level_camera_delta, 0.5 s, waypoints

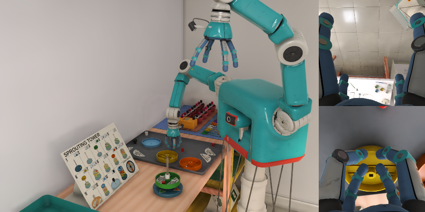R 67 857 1811, 0 100 0, 10 0 -100, 22, tips 0 -18 123, 17 0 123, 0 17 123, -17 0 123. L 168 200 1018, -9 100 -3, -28 0 96, 126, tips 0 73 123, 73 0 123, 0 -73 123, -73 0 123. Base. Camera 916, -1 31 95, 100 2 0

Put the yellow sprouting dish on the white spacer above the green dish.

R499538501501502500501t500500500i500500500m500500500r500500500 L500500500
